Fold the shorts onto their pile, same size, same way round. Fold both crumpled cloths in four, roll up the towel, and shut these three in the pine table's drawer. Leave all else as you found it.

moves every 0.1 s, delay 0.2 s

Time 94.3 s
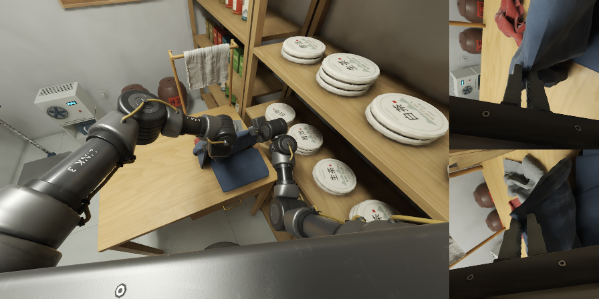C555 R528657393473573563528569433009e546635284 L476656371474573564528568433008e446569322 E494554

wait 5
R500496500 L500496500
R500491499 L500491500
R499483499 L500484499
R498478498 L499478499e498483503
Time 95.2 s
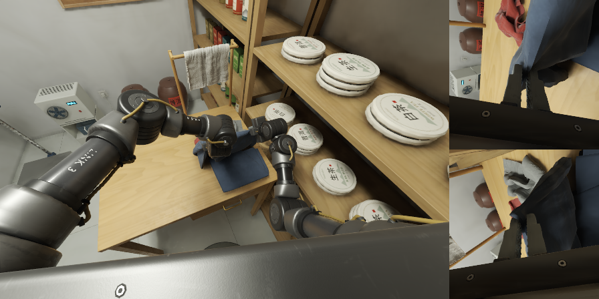C555 R528656393473573563528568433009e546635284 L476656371474573564528568433008e446568322 E494554

R497472497 L498472498e497477504
R497469496 L497468499e498471504
R496467494 L496468498e500467503
R495469493 L495469498e502463503
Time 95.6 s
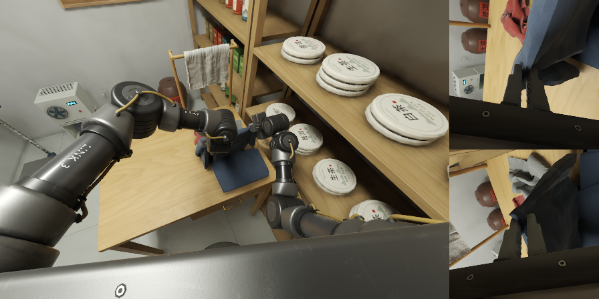C555 R528649392473573563528569433009e543633285 L476649371475573564528568433008e445563323 E494554

R495473492500501499500 L495473497499501501500e502465501
R495475492499502499500 L495475497499502501500e496469499
R495478488498505499500 L495478496498505500500e490470500
R495479485497508500500 L494479494498508499500e485469500
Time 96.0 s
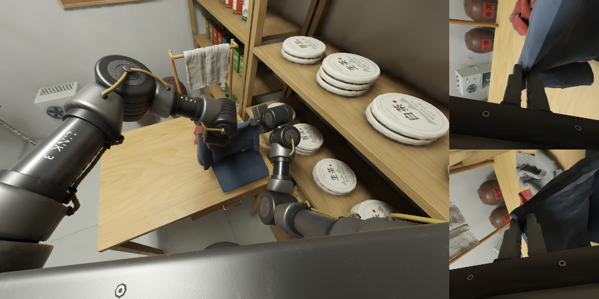C555 R526637390474573563527569433009e537631287 L475637371475573564528568433008e445550324 E494554

R495481480497510499500 L492480493497510499500e479468499
R495483476497511499500e517505499 L491483490497510500500
R494484471497511499500e516504498 L490483488497510500500
R494485470497510499500 L490485487497510499500
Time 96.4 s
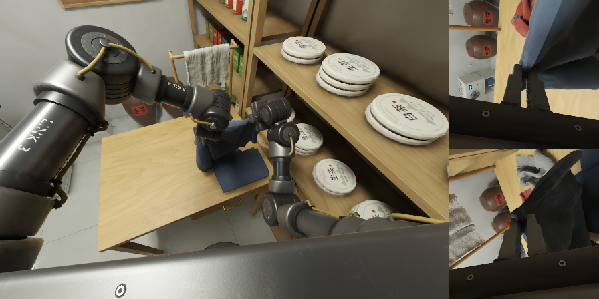C555 R524629384480575563522566428009e541632287 L473630369481575564522566428008e440538323 E494554

R494489470497509499500 L490488488497510499500
R495492474497507500500 L491492489497508499500
R495495480498506500500 L493494492498506500500e480495498
R497497486498504500500 L496496494499504500500e484500499
